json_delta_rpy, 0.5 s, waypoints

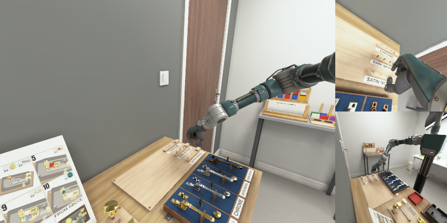R 510 -380 79, -1 -3 -100, 93 -37 0, 11, tips 18 29 107, 17 66 108, 6 43 74, -10 40 66, -22 39 60. Base. Camera 302 313 484, 45 -84 -30, -88 -48 1

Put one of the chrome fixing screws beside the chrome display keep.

{"arm": {"position": {"x": 150.2, "y": 12.2, "z": -15.4}, "rotation": {"roll": -1.3, "pitch": 0.2, "yaw": 12.1}, "grip": 0.09, "thumb": {"thumb_x": 0.0, "thumb_y": 1.4, "thumb_z": -0.1}, "index": {"index_x": 0.3, "index_y": -3.5, "index_z": 0.0}, "middle": {"middle_x": 0.0, "middle_y": 0.9, "middle_z": -0.5}, "little": {"little_x": 0.7, "little_y": 1.0, "little_z": -0.2}}}
